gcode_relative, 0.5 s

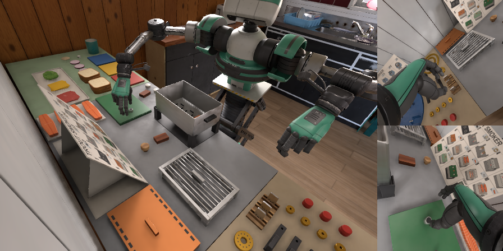R 561 -282 67, 0 1 -100, 79 62 0, 74, tips 15 2 125, 24 92 125, 7 92 125, -10 40 66, -22 40 59. L 475 398 235, 0 1 -100, -97 26 1, 30, tips 15 -24 124, 24 -69 125, 6 -69 125, -10 -40 66, -21 -39 59. Base. Camera 981 417 638, -60 -46 -65, -65 75 7

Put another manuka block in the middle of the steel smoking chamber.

M100 (base) 5.2 72.6 -16.2
